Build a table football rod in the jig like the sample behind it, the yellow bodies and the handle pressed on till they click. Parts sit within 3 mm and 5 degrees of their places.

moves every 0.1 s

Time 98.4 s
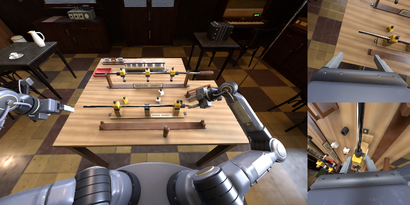C550 R556632361442578523516538409042e626623288 L393606328498589545599496512098e373583232 E500550

R539484479510480477500 L553505522504518497496
R541486479511479476500 L555506522504519497500
R541487479510479476500e509469478 L555506522504518496495
R541487480510479476500e509461470 L555506522504518496500
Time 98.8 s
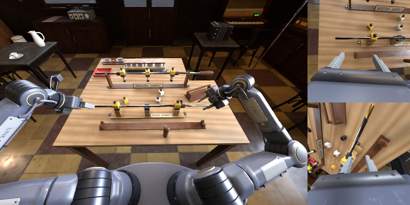C550 R573626352465591522554539425042e630611281 L416608337514587548599492486089e370583246 E500550

R541486480510479476500e507462467 L554505521504518496496
R540485480510480477500e505463461 L553505521504518497500
R540486481510480477500e503473462 L553506521504518497495
R540485482510480476500e501477460 L553505521504518496500
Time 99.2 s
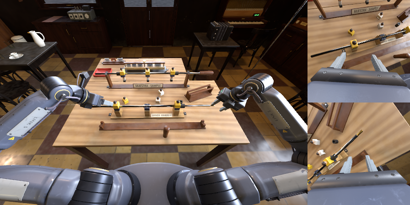C550 R590620344490595529584524451042e632596265 L439611346530584546591489460080e371584264 E500550

R539485483510480477500e500483458 L553505522504518496496
R533486485508483480500e499489465 L554506522504518496500
R524490488506487486500 L553506521504518497495
R513494494503493492500 L553506521504519497500e518516553
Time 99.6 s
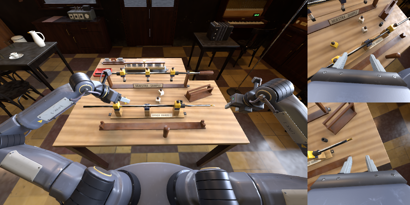C550 R604615338508591540597502475042e632592251 L461614356545580540577488437071e376587285 E500550

R504498497501498497500 L553505521504518496496e521519551
L553506521504518496500e526517549
L552506520504518497495e530518547
R500499499 L551505520504517497500
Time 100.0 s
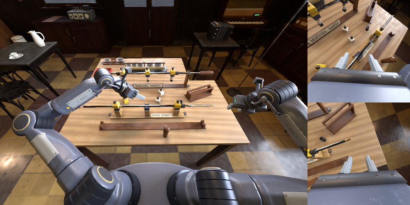C550 R605615338510591541597500477042e632592250 L484616364559575530556488418062e387594306 E500550

L551505520504517496496
L552505520505518496500
L552506520504518496495
L551506520504518497500
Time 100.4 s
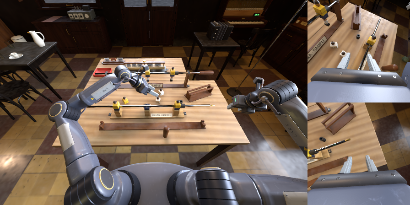C550 R605614338510591541597500477042e632592250 L506619373568571517533491406053e403601322 E500550

L552506520504518497496
L550506519504517496500
L550507519504517496497
L549512519504517496500
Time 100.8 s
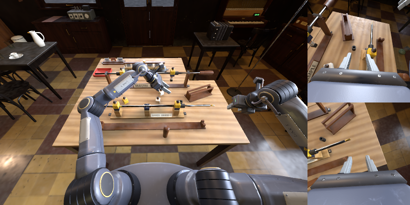C550 R605615338510591541597500477042e632592249 L528622381574567502507495400046e426607334 E500550

L545520517504516497500
L534533513503512498500
L525544509502508498500
L517550506502505499500
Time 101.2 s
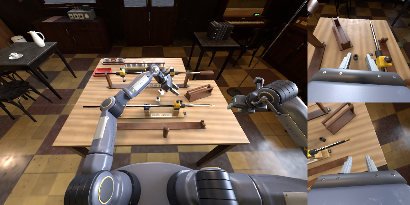C550 R605615338510591541597500477042e632592249 L543635387575565490488498401046e447614337 E500550

L513549504502504499500
L511540501
L509528499
L504513498
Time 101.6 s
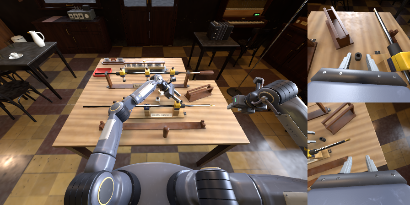C550 R605615338510591541597500477042e632592249 L549652388576564488484500401046e453622336 E500550

hold
L499499499
hold
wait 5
R498499499 L498498499
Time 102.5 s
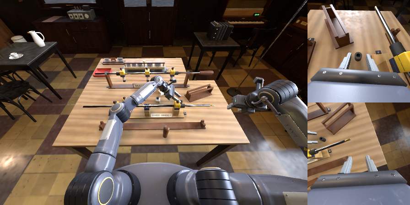C550 R605615338510591541597500477042e632592249 L549653388576564488484500401046e454623336 E500550

hold
L498499499
hold
hold
L504510499500500500497
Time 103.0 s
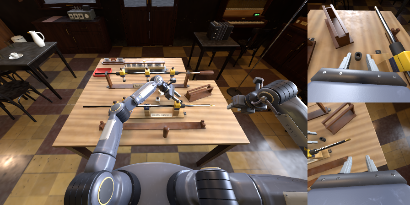C550 R605615338510591541597500477042e632592249 L549653388576564488484500401046e453623336 E500550

L508520498500500500495
R499499499 L510523497
L507519498
L504511498
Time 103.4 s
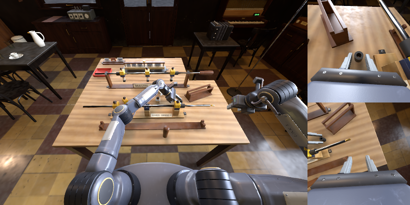C550 R605615338510591541597500477042e632592249 L553662388575564488484500401041e457627335 E500550

L501503499
hold
L499499499500500500476
hold
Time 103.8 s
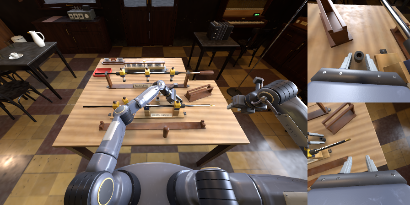C550 R605615338510591541597500477042e632592249 L553663388575564488484500401041e458627335 E500550

hold
hold
hold
hold
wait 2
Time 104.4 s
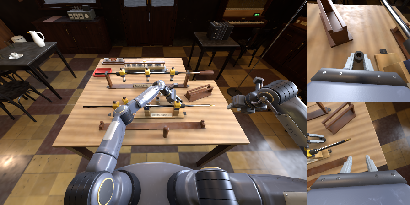C550 R605615338510591541597500477042e632592249 L553663388575564488484500401027e458627335 E500550

L499487499
L498473499
L495457498499498499500
L491450498497497499500
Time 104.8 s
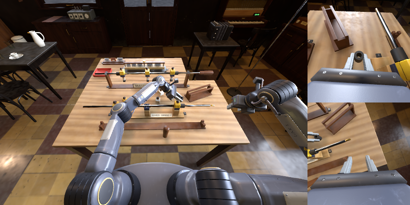C550 R605615338510591541597500477042e632592249 L552650388576564489486499401027e456622336 E500550

L487446498496497499500
L486445497496496499500
L481447496494494499500e481480501
L474451495492492498500e476485500
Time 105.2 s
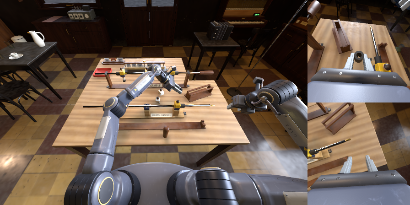C550 R605615338510591541597500477042e632592250 L545628387578562490494491401027e449612337 E500550

L464460494489489497500
L456469493487485497500
L450481492485483497500
L447490491483483496500
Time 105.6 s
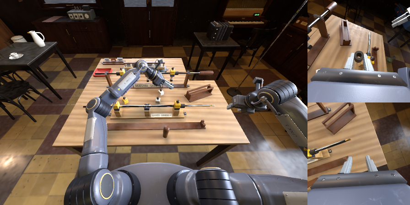C550 R605615338510591541597500477042e632592249 L527617384582557496515472405027e430610335 E500550

L446496491483483496500
L445498492483482496500
L446498492483482496500
L444499492482481496500
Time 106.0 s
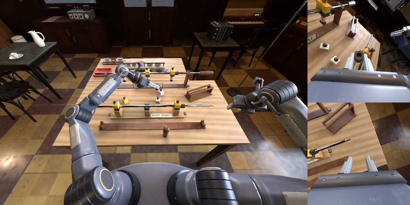C550 R605615338510591541597500477042e632592249 L504617381585552505536448422027e407613325 E500550

L445499492483482497500
L445499492483483497500
L445499492483482496500e464503467
L444499492483482496500
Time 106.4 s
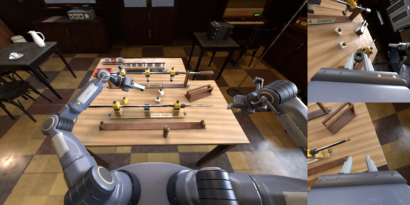C550 R605615338510591541597500477042e632592250 L481617378585550515550430449027e389614312 E500550

L444499492483482496500
L444500492483482497500
L445500492483482497500
L444500492483482497500
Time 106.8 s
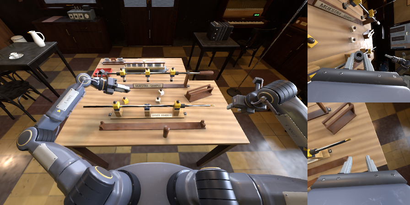C550 R605615338510591541597500477042e632592250 L458617375583551525555419482027e377612296 E500550

L445500492483482496500
L443500492483481496500
L444500492484482497500
L445500492483482497500
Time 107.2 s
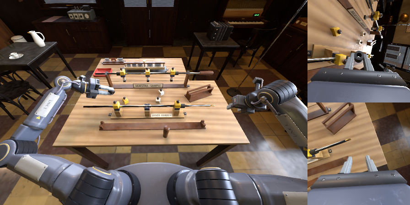C550 R605615338510591541597500477042e632592250 L434617372577554534551416518027e370607281 E500550

L444500492483482497500
L445501491483482497500e495488477
L444501491483482496500
L444500491483482496500
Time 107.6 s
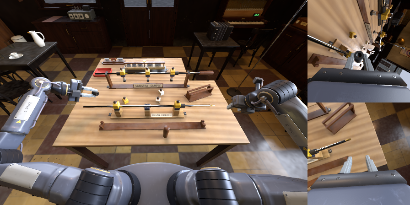C550 R605615338510591541597500477042e632592250 L410617369571559540537422551027e368602270 E500550

L444500491483482497500
L446501491484482497500
L446507491484482497500
L446514491484482497500
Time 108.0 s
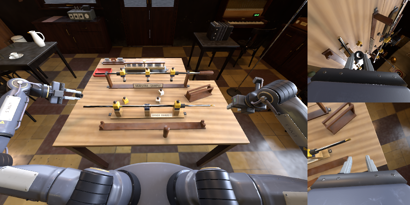C550 R605615338510591541597500477042e633592250 L387619365563565542516436575027e368596266 E500550

L456526493487485498500
L464538494489488498500
L473547495492491498500
L482547496494494499500
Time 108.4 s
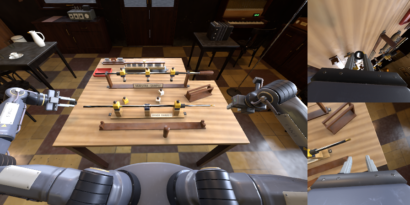C550 R605615338510591541597500477042e633592250 L372636363558570542501448585027e367599266 E500550

L495535497496496500500
L506517498
L508504498
hold
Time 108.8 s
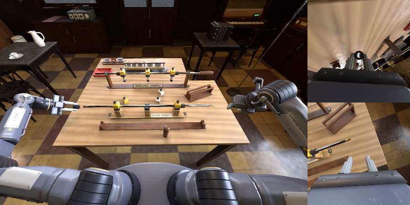C550 R605615338510591541597500477042e633592250 L373643362557571542499450587027e367603264 E500550

hold
L500499500
hold
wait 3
L501499499
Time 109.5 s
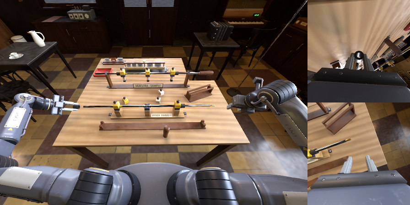C550 R605615338510591541597500477042e633592250 L373643363557571542499450587027e367603265 E500550

L502499499
hold
hold
hold
L509499499500501497500
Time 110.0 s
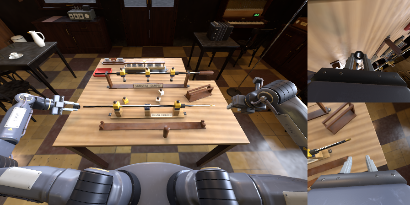C550 R605615338510591541597500477042e633592250 L374643363557571542499450587027e367603264 E500550

L518500500500502495500
L521500500500503495500
L518499500500503496500
L515499499
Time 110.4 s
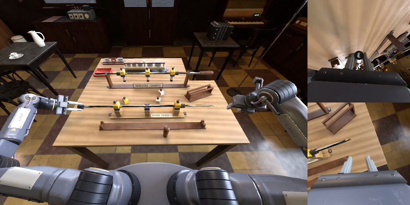C550 R605615338510591541597500477042e633592250 L381644363563567539499450587027e366605265 E500550

L512499499
L507499499
L503499499
hold
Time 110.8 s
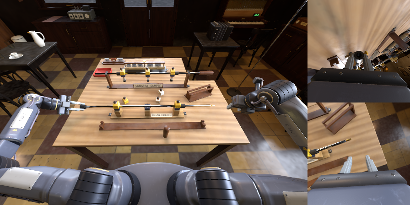C550 R605615338510591541597500477042e633592250 L384644363563567539499450587027e366605264 E500550

hold
L513499499
L527499500e499502495
L540499499e499500495
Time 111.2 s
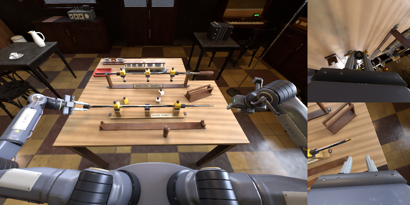C550 R605615338510591541597500477042e633592250 L391644363563567539499450587027e366606263 E500550

L546499499e500496495
L550500499
L550499499
L549499499
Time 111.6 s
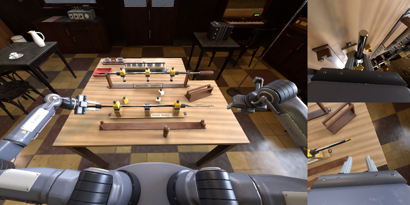C550 R605614338510591541597500477042e632592250 L412643363563567539499450587027e366602262 E500550

L548499500
L542499500
L535499499
L524499499
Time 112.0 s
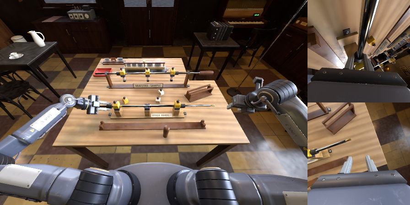C550 R605614338510591541597500477042e632592250 L428643364563567539499450587027e367598266 E500550

L515499499
L507499499
L502499499
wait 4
L499500499
hold
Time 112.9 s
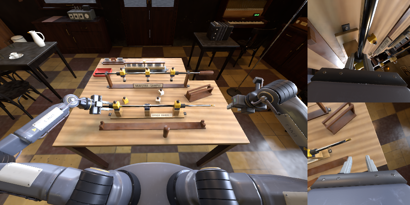C550 R605614338510591541597500477042e632592250 L431643364563567539499450587027e368597267 E500550

hold
hold
hold
L501500499500500500516
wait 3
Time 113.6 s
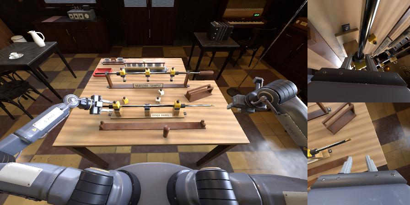C550 R605614338510591541597500477042e632592250 L431644364563567539499450587043e368597267 E500550

hold
hold
R486502497502492501500 L495485496
R471504495505483503503 L489472492501501502500
R459506493506477504500 L481467486503507510500
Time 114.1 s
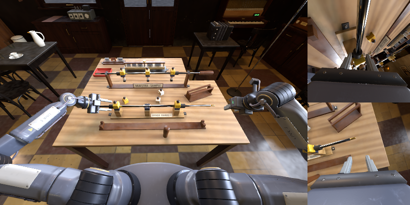C550 R599615337503589544599502488042e633595249 L429638362563567539500450587043e368594265 E500550

R452508492507473505500e505532505 L477472482505514518500
R448509491507471505500e505536510 L476479480507518523500
R448508491507470505500 L477485481507519524500e506478490
R447508490507470506500 L476487481507520525500e506480490
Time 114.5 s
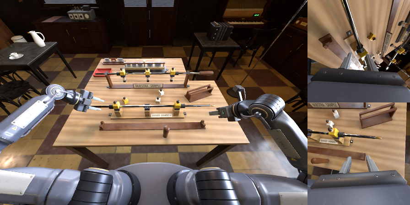C550 R578620334478584549595508529045e635609253 L419629355549581533535448578043e370584260 E500550

R448508489507471506503 L476488482507520525500e507481488
R447508488508470506500 L476486481507520526500e508479485
R448508488508470505500 L476486481507519525500
R448508488507470505500 L476485482507519525500
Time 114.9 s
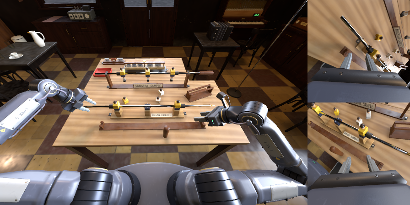C550 R556623330452576543574509567048e634622263 L409623347526592531572460558043e373575254 E500550

R448508487507470505500 L475485482508520526500
R450508487507471506500e487528534 L476486483507520525500
R450508486507471506503e483530538 L477486484507519525500
R453512487507473505500e480528537 L481487487506515520500
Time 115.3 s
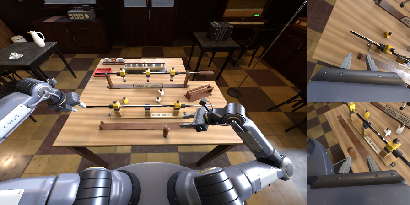C550 R535627325431568525538505592048e628633277 L399617341501593537594487530043e376571244 E500550

R457516489506477504500e480525532 L485490490504511515500
R469519493504486503500e484521519 L492494494502506508500
R483518497502494501500e490516507 L498497498501502503500
R494512499
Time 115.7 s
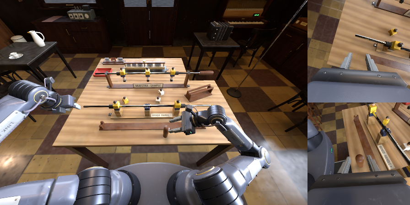C550 R521634322424564512516500599051e622642286 L395614338492591541598500520043e377571239 E500550

L500500499500500500500
hold
hold
L501499499
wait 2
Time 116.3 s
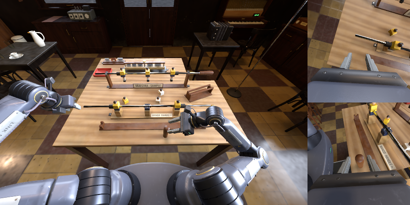C550 R521635322424564512516500599051e622643286 L395615338492591541598500520043e377571240 E500550

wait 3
R501500499
R502500500
hold
hold
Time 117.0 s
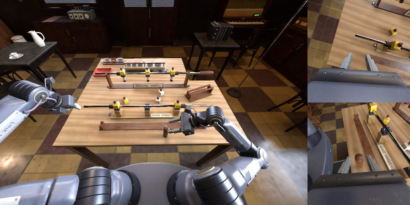C550 R521635322424564512516500599051e622643286 L395615338492591541598500520043e377571240 E500550

hold
R495513500
R490527502500500500496
R488531502e491522495
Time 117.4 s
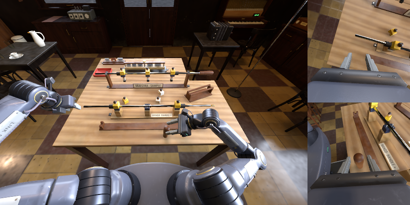C550 R518643323424564512516500599051e621646285 L395615338492591541598500520043e377571240 E500550

R490526501e492519495
R495515500e495511497
R499504499
hold
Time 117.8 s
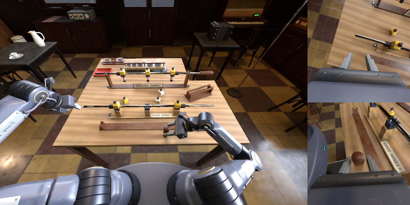C550 R516648323424564512516500599047e618652284 L395615338492591541598500520043e377571240 E500550

R500499499500500500477
hold
hold
hold
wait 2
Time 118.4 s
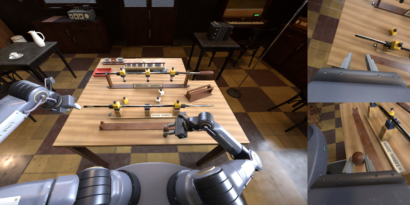C550 R516648323424564512516500599033e618652284 L395615338492591541598500520043e377571240 E500550

R501487499
R502474500500501500500
R506460502498503501500e506473516
R511452503495505502500e507470514
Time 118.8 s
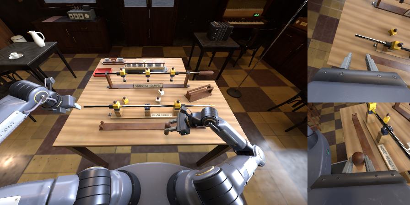C550 R518636324424564513519502598033e620645288 L395615338492591541598500520043e377571240 E500550

R515446504493507503500e508465512
R516447505493508503500e509465508
R519448507491510504500e508465503
R524451509489512505500e509468496
